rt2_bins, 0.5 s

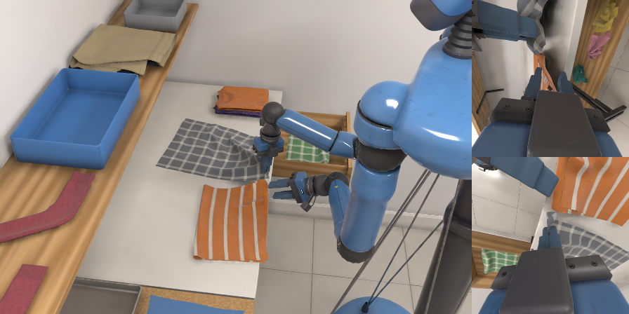R 571 -32 837, 3 6 -100, 46 88 7, 3. L 495 12 806, 86 31 -41, -39 -14 -91, 35. Base. Camera -313 1234 2083, 49 -62 -62, -77 -64 2

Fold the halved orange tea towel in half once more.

0 128 128 128 128 128 128 254 151 137 127 128 125 132 160 128 128 128
